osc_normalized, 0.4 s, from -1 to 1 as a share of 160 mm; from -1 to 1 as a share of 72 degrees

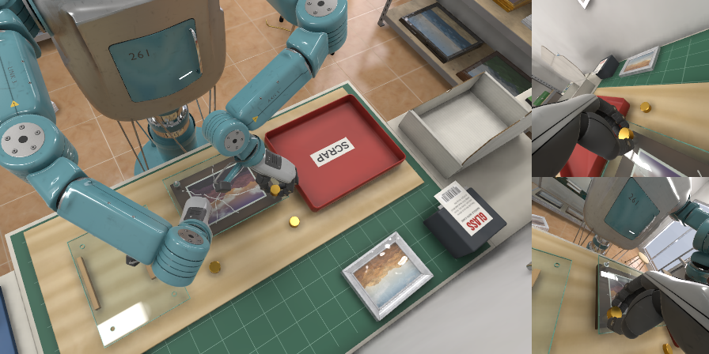R 528 -99 68, 0 0 -100, -80 60 0, 17, tips 14 30 124, 24 62 125, 6 62 126. L 528 90 66, 0 0 -100, -54 -84 0, 16, tips 16 -32 124, 24 -63 125, 6 -63 125. Base. Camera 770 -130 768, -35 28 -89, 51 86 6

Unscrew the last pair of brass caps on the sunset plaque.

[0.005, 0.007, 0.004, 0.002, 0.001, -0.155, 0.59, 0.007, -0.111, 0.033, 0.006, 0.057, 0.013, 0.000, 0.059, 0.020, 0.012, 0.005, 0.004, 0.000, -0.001, -0.155, 0.60, -0.003, 0.098, 0.029, 0.009, -0.062, 0.015, -0.004, -0.045, 0.014, 0.000, 0.000, 0.000]
